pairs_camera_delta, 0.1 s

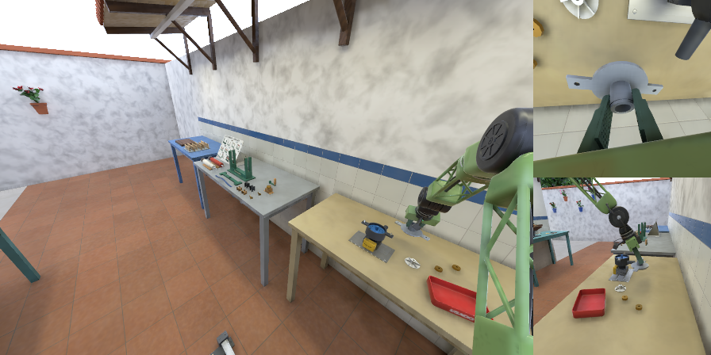R 731 247 891, 22 65 72, -85 -24 47, 31. Base. Camera 741, 0 -90 -43

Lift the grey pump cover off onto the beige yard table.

position x=+21 y=+43 z=+20 rotation rx=+0.1 ry=+1.1 rz=+0.3 grip=-6
